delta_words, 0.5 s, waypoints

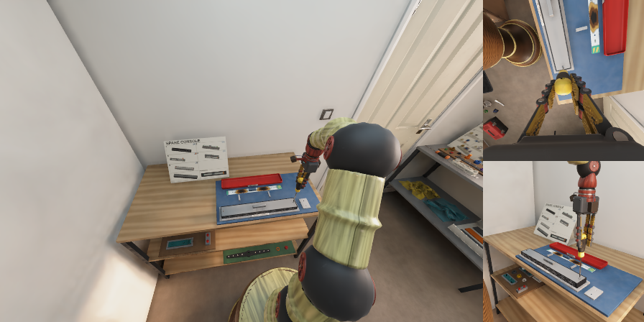R 325 673 566, 0 100 -1, 2 1 100, 30. Camera 901, 0 67 74, 100 0 0

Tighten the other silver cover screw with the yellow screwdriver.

R left 5 away 4 ccw 65 close 30
